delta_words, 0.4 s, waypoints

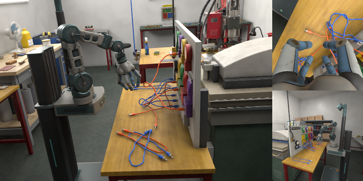R -64 524 1441, 27 96 -3, 95 -27 -14, 50, tips 0 -34 158, 35 0 157, 0 34 158, -35 0 158. Base. Camera 1522, -3 36 93, 100 7 0

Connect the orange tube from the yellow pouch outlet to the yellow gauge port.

R left 5 down 7 away 23 tipnear 4 ccw 25 tipleft 14 open 1t500500500i500500501m500500500r500500500 B500500500
